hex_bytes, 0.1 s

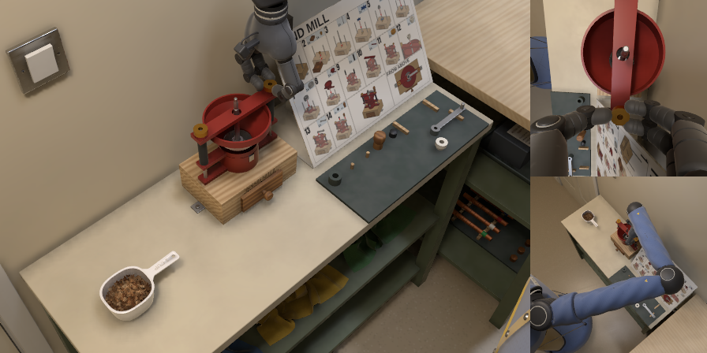R 14 879 938, 1 100 0, -67 1 75, 16, tips 0 -21 158, 15 18 160, -15 19 160. Base. Camera 1095, 0 78 63, 100 0 0

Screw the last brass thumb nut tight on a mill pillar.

8067FB8008068067CAE738007DF80D80082080D80082680D800800800
